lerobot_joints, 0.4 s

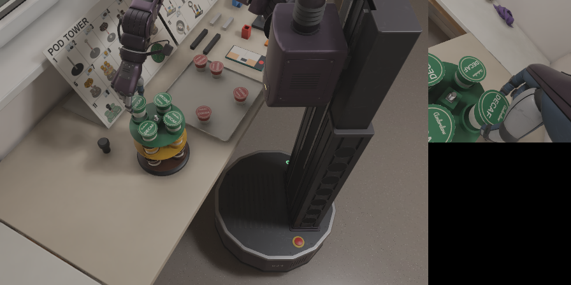R joints 108 26 -102 105 97 -45 12, 464 67 222, 0 2 -100, 38 92 1, 26, tips 13 12 104, 13 63 105, 5 37 53, -9 35 48, -18 35 43. Torso joints 594. Base. Camera 261 708 999, 0 -55 -83, -100 0 0
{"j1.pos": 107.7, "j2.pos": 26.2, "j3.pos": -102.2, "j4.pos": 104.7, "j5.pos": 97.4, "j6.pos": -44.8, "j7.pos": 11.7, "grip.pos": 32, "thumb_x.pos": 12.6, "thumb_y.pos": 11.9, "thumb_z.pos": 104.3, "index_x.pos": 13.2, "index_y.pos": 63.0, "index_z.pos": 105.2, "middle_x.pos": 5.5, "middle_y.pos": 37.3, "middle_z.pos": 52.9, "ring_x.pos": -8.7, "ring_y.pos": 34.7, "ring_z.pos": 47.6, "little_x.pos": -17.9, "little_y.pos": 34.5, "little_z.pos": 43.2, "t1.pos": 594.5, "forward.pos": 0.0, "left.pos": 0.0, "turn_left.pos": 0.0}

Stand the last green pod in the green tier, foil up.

{"j1.pos": 105.3, "j2.pos": 26.1, "j3.pos": -103.5, "j4.pos": 105.0, "j5.pos": 94.7, "j6.pos": -42.5, "j7.pos": 12.7, "grip.pos": 13, "thumb_x.pos": 13.3, "thumb_y.pos": 22.0, "thumb_z.pos": 103.3, "index_x.pos": 14.1, "index_y.pos": 52.4, "index_z.pos": 103.4, "middle_x.pos": 5.5, "middle_y.pos": 37.4, "middle_z.pos": 52.9, "ring_x.pos": -8.8, "ring_y.pos": 34.8, "ring_z.pos": 47.4, "little_x.pos": -17.5, "little_y.pos": 34.5, "little_z.pos": 43.2, "t1.pos": 594.5, "forward.pos": 0.0, "left.pos": 0.0, "turn_left.pos": 0.0}
